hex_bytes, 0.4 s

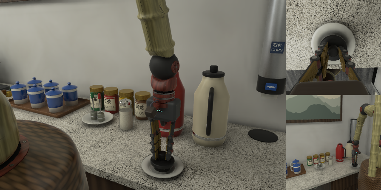R 55 401 638, -1 100 -1, 88 0 -47, 26. Camera 462, -1 31 95, 100 2 0

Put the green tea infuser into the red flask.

7FD7FC7FB800800800B10
